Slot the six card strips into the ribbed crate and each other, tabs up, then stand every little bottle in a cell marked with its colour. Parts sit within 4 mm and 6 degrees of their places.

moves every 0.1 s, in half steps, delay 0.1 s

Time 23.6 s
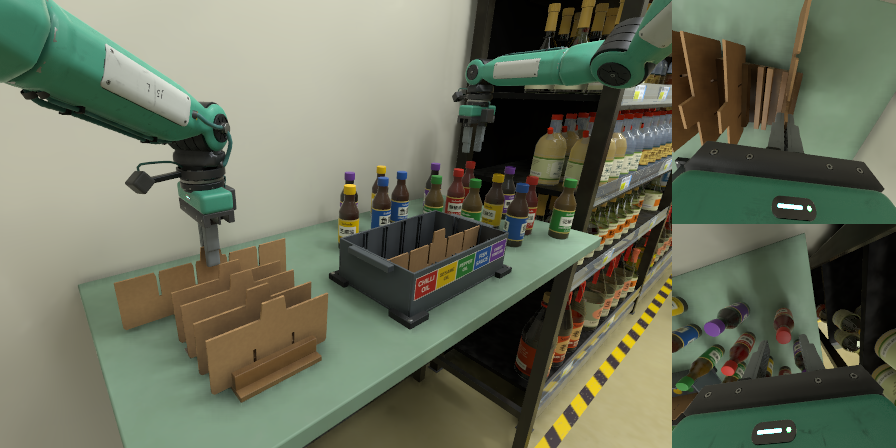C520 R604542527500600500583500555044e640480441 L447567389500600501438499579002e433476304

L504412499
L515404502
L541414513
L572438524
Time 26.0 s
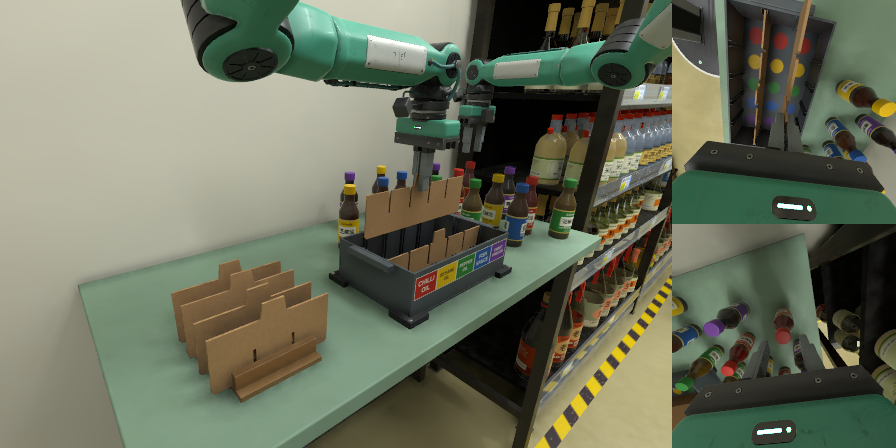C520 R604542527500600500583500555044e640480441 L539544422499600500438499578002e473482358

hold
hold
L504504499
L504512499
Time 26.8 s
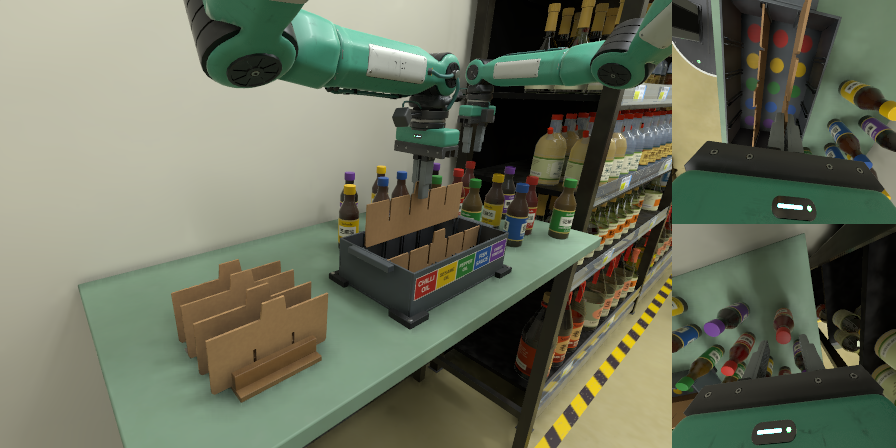C520 R604542527500600500583500555044e640480441 L540548423500600501438499578002e474484357

L499582496
L501580498
L504558499
L503564497
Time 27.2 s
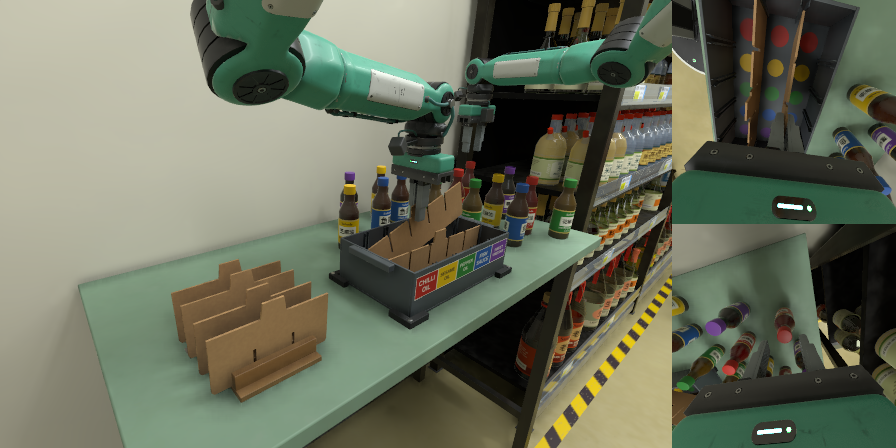C520 R603541527500600500583500555044e640480441 L539559423500600501438499578003e477488356

R499504504500500500500
hold
R500502500 L499502504500500500500
hold
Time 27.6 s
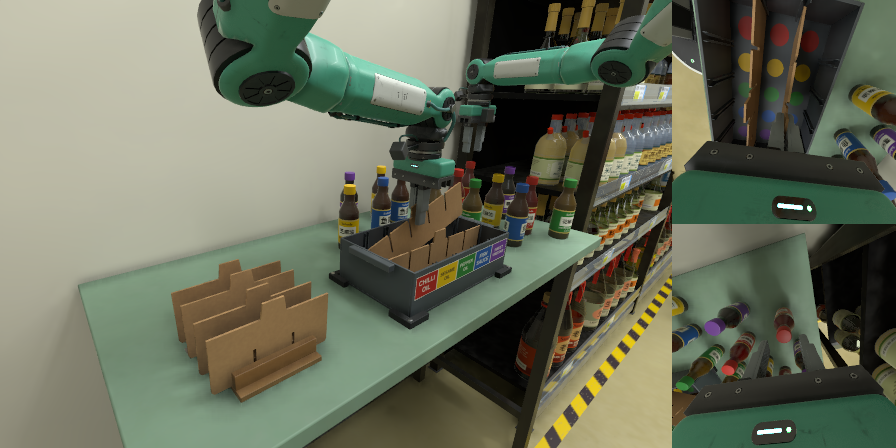C520 R604542527500600500583500555044e639480441 L539561423500600501438499579002e478489356

hold
hold
hold
L501500496
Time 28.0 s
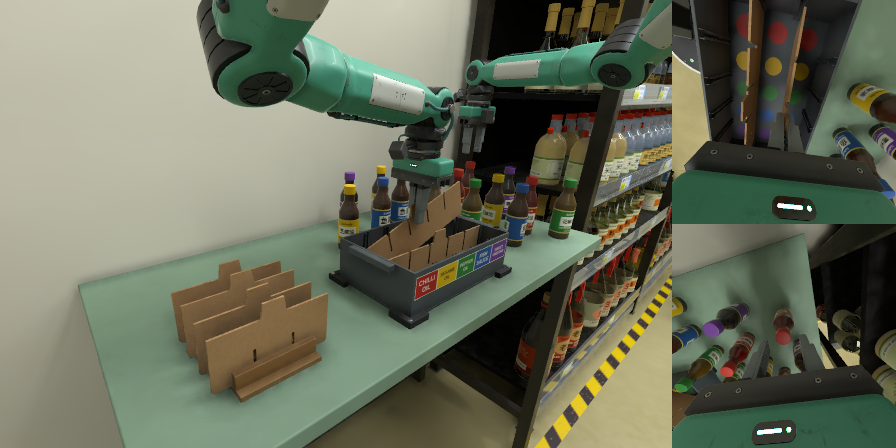C520 R604542527500600500583500555044e640481441 L539561424500600501438499578002e477489356

hold
L499494496
L499478496
R499496496 L499458496
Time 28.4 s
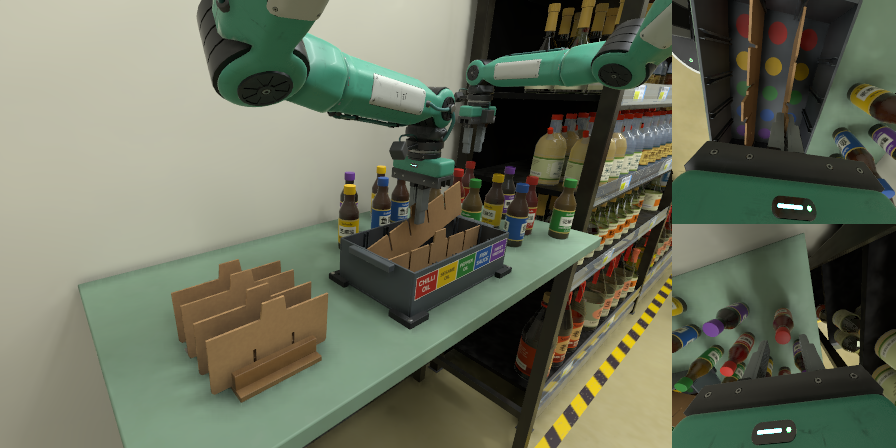C520 R604542527500600500583500555044e640481441 L539561424499600501438499578002e477488356

L501436496
L501424496
L500432494498502501500
L498450492
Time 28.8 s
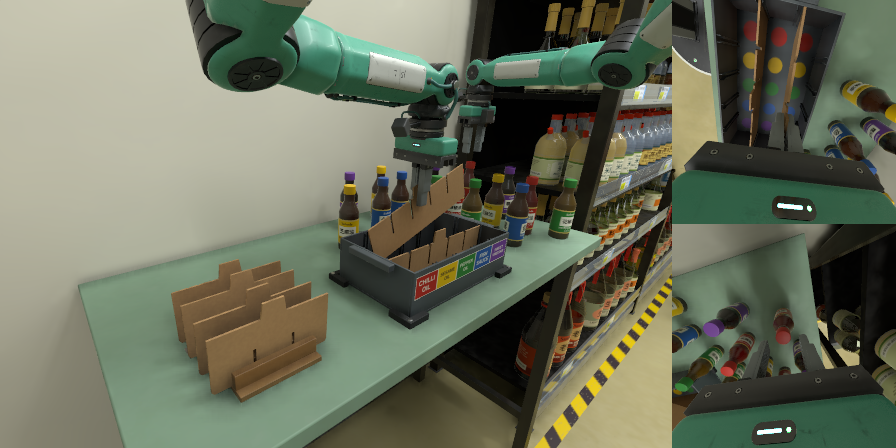C520 R604542527500600500583500555044e640481441 L540549423499600502438498578002e474484358

L500474494
L499490496498500501500
hold
hold
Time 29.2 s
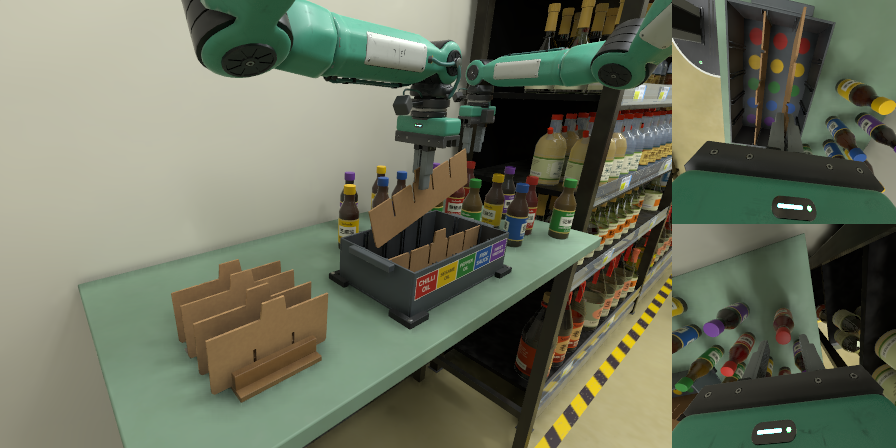C520 R604542527500600500583500555044e640481441 L540543423499600500439499579002e473481359

hold
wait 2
L496500495
hold
L499498496
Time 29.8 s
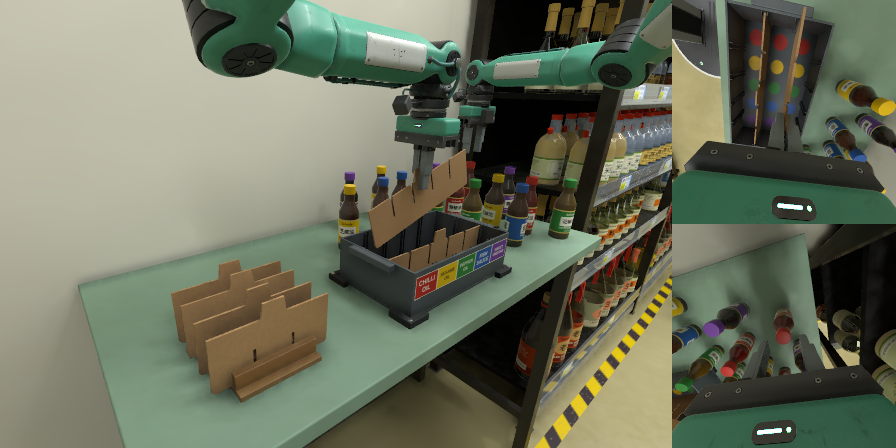C520 R604542527500600500583500555044e640481441 L539543422499600500439500579002e473481359

hold
hold
L499500498499500502500
L499504496494500508500
L496508495488500516500
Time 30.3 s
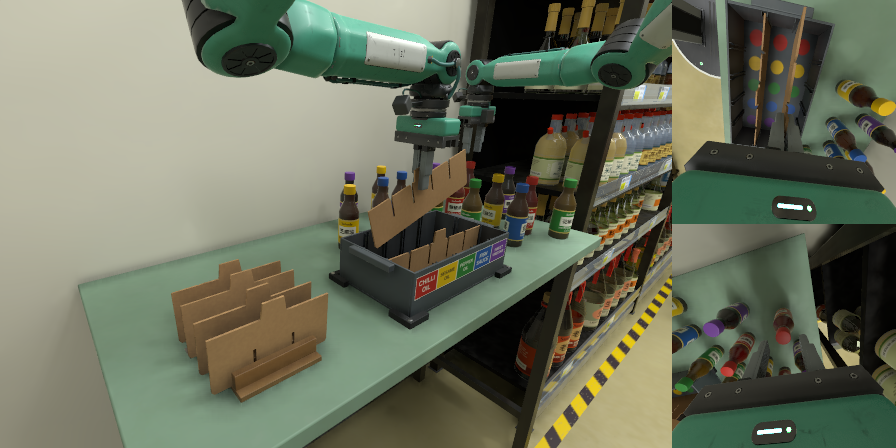C520 R604542527500600500583500555044e640481441 L539543422498600499439499579002e473481359

L498510494484500522500
L499512496482500524500
L499512496481500527500
L496508495484500524500
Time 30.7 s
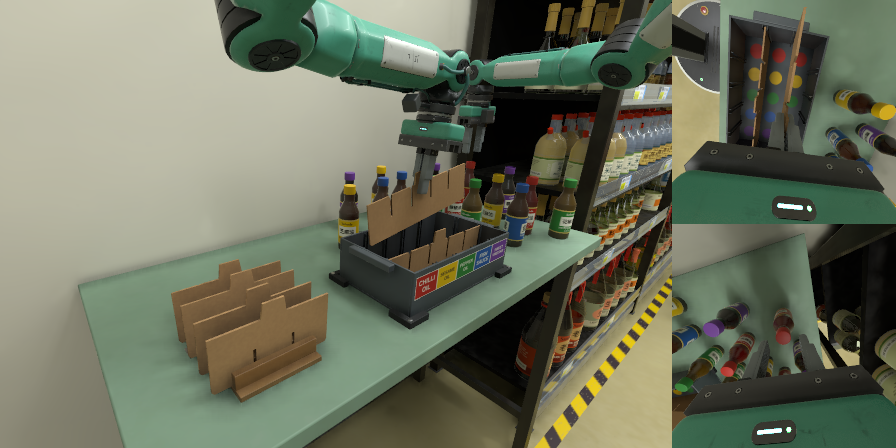C520 R604542527500600500583500555044e640481441 L539545422485598489439500579002e481479365

L496506495487500519500
L497512497493500511500
L499524496497500505500
L499542496
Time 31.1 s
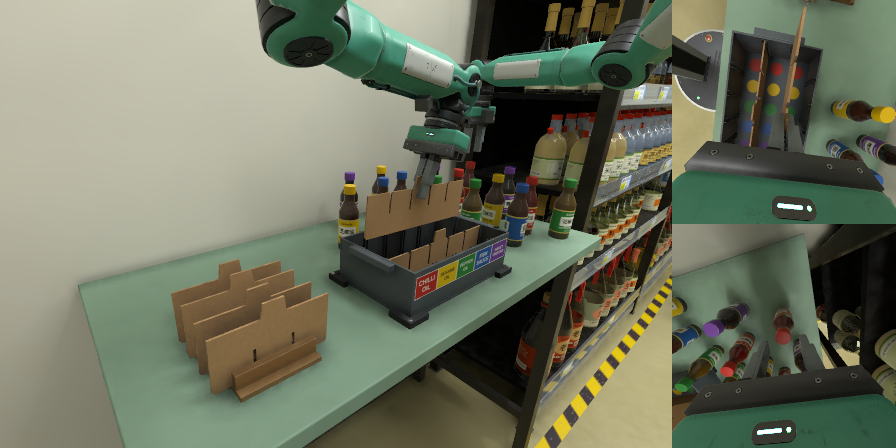C520 R604542527500600500583500555044e640481441 L539548422472594479438499579002e489478369

L501560496
L501572496
L499576498
L499562498
